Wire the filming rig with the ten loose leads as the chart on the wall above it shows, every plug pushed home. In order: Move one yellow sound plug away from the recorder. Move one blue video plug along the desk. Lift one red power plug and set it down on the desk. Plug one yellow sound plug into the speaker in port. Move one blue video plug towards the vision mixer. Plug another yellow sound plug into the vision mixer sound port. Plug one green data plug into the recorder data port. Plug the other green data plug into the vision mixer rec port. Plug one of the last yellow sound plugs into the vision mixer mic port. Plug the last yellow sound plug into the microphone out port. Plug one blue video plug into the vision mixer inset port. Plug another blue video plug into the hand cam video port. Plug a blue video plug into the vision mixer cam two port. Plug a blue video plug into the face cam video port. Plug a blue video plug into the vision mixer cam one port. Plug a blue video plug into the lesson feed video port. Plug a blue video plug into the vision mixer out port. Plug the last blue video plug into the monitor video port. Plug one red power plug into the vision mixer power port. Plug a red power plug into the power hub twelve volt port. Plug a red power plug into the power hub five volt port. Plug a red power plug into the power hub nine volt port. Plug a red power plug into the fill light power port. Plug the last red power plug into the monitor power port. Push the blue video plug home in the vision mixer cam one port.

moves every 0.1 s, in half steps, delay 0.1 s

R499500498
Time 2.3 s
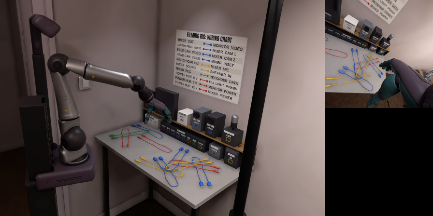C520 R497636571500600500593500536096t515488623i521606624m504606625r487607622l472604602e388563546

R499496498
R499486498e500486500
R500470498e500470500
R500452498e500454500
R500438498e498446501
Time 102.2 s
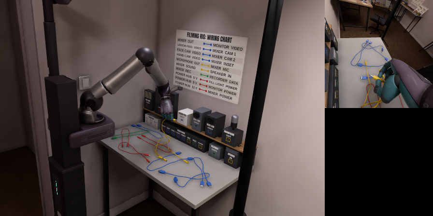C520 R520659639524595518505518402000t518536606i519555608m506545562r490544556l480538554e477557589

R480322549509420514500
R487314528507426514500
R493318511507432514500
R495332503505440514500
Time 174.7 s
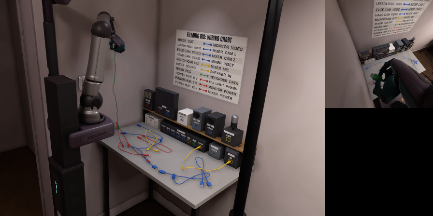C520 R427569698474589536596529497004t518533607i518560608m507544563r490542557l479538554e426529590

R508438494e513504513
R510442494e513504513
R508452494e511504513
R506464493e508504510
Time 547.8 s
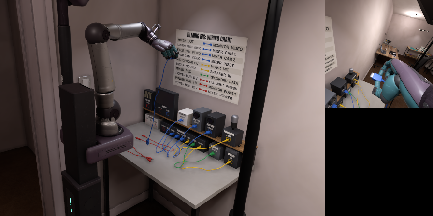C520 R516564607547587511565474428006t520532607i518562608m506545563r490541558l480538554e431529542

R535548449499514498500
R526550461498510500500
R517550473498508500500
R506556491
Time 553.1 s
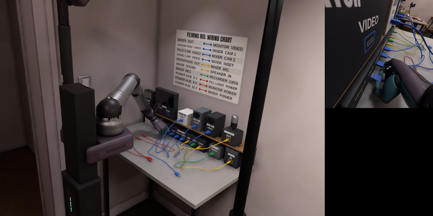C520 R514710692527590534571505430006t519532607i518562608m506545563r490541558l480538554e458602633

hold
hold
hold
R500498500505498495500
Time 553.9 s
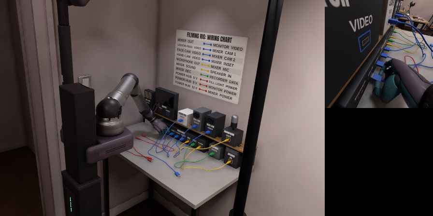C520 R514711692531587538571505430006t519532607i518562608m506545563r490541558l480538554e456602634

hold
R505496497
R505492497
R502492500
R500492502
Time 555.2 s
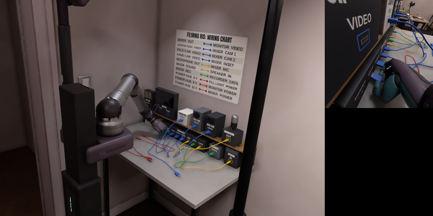C520 R514711693532587538571505430006t520532607i518562608m506545563r490541558l480538554e456602634

R503494503500502500500
R503494505502504500500
R503494505502504500500
hold
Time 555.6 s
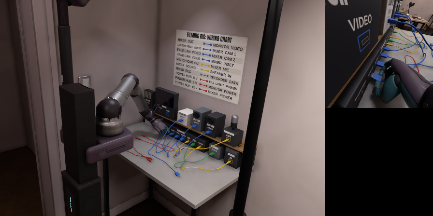C520 R514711693532587538570505429006t520532607i518562608m506545563r490541558l480538554e456602634

hold
R503494503500500500500
hold
hold
R505494505502506500500
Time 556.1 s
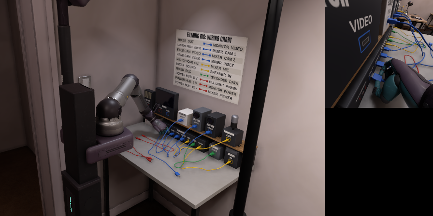C520 R514711693532587537569505428006t520532607i518562608m506545563r490541558l480538554e456603634

R506494508502512500500
R509494512501518502500
R513492515501518502500
R514490518501514502500
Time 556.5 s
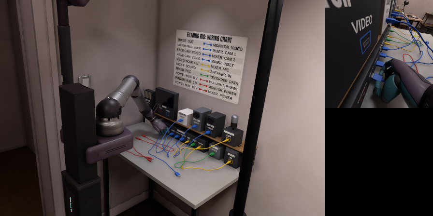C520 R515711693534587535564506424006t518532607i518563608m506545563r490541558l480538554e457605634

R515488516502510500500
R515488514
R513490513
hold
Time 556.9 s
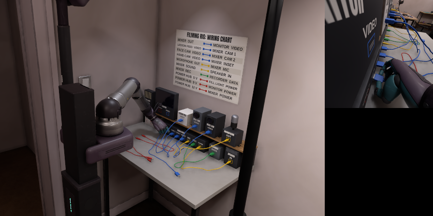C520 R516710694536587533560506420006t515533606i518563609m506545563r490541558l480538554e458608634

hold
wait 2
R512494509
hold
hold
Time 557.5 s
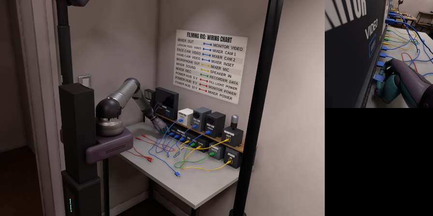C520 R516710695536587533559506420006t515533606i518564609m506545563r490541558l480538554e459609634

R512494509
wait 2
R512496511
hold
R512498511
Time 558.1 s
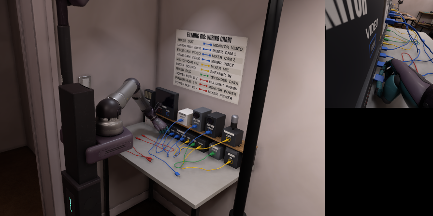C520 R516710695536587533559506420006t515533606i518564609m506545563r490541558l480538554e459609634

hold
R510500509
hold
hold
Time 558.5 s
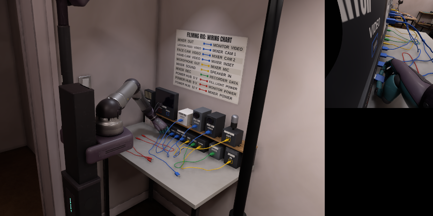C520 R516711695536587533559506420006t515533605i518564609m506545563r490541558l480538554e459610634

hold
R507496506
hold
hold
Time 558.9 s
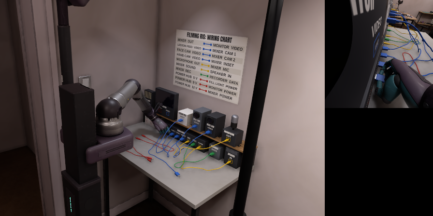C520 R517711695536587533559506419005t515534605i518564609m506545563r490541558l480538554e459610634

R500494498500490502500
R491494488497476503500
R486494480495470505500
R481496477492470508500
R481498477494478507500
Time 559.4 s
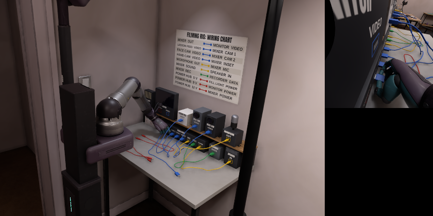C520 R516710695533588534565505424005t516534605i518564609m506545563r490541558l480538554e459606634

R484498480
R489498485
R494500490498498501500
R497498495
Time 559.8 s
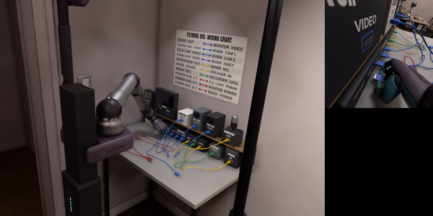C520 R513711692527590535572506431005t517534605i518563608m506545563r490541558l480538554e458601633

hold
hold
hold
hold
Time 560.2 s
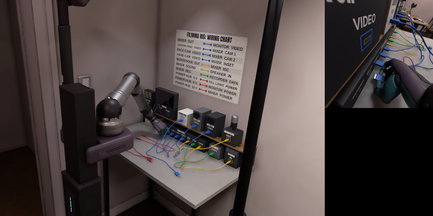C520 R513711691526590534572505431005t517534605i518563608m506545563r490541558l480538554e458600633

R502498500505500503500
R507496506508500508500
R512496509514500511500
R516496512514500511500
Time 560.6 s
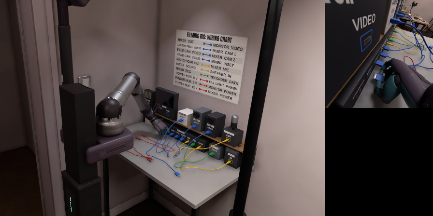C520 R513711692525590535572507431004t517534605i518563608m506545563r490541558l480538554e458600633

R514496511512502509500
R512496509
R511498507504504501500
R507498504
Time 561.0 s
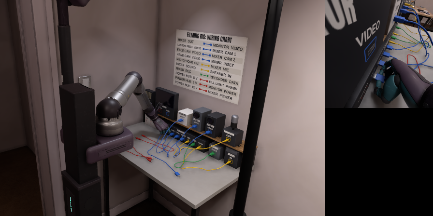C520 R515710694521589541571515431004t517534605i518562608m506545563r490541558l480538554e461599632

R507498504502504499500
hold
hold
hold
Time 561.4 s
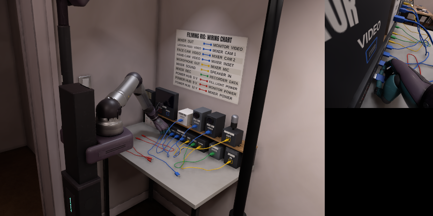C520 R515710695522588541569515430004t516534605i518562608m506545563r490541558l480538554e461600632

R500500498499500504500
R495502495496500507500
hold
R497502497
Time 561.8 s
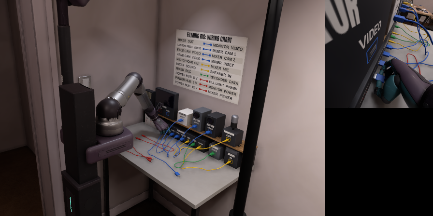C520 R515710694521589540569516429004t517534605i518562608m506545563r490541558l480538554e462600632

R500500498
R504500501
R506498501500504498500
R507498504502506499500
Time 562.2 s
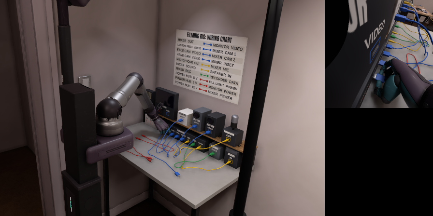C520 R515711695520590539569516429004t517534605i518562608m506545563r490541558l480538554e463600632

hold
R505498503502502499500
hold
hold
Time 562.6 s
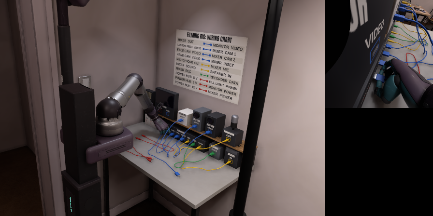C520 R515711695522589539567516427004t516534605i518563608m506545563r490541558l480538554e462601632

hold
R500498498498498501500
R497500493493498503500
R499502494
R503502495
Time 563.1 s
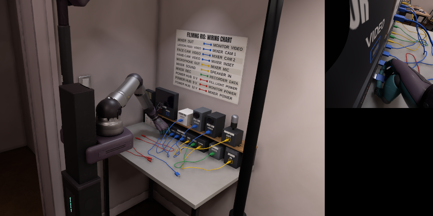C520 R515711695521590538567515428004t516534605i518563608m506545563r490541558l480538554e462601632

R505502495
R507502496
R505498495
R505496497500500500500
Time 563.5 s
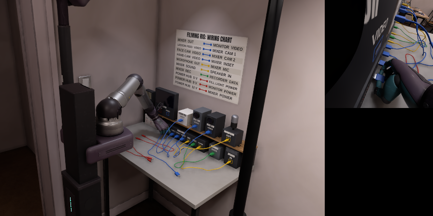C520 R515711694521591536568513428004t516534605i518562608m506545563r490541558l480538554e463602632

R502494499
R500496502
R497498503
R497502503
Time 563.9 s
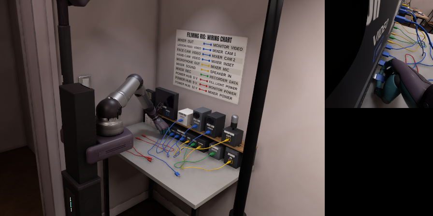C520 R515711694521591536567513427004t516534605i518562608m506545563r490541558l480538554e463602632

R500504502
R502506500e511510498
R505504495
R508500494
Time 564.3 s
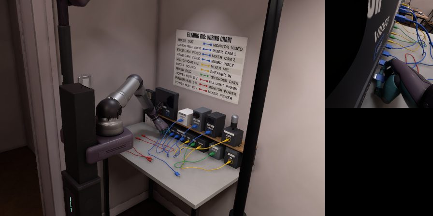C520 R515711695521591536567513427004t516534605i518563608m506545563r490541558l480538554e463603632

R507498496
R504496499
R504494501502502499500
R505494503505504497500
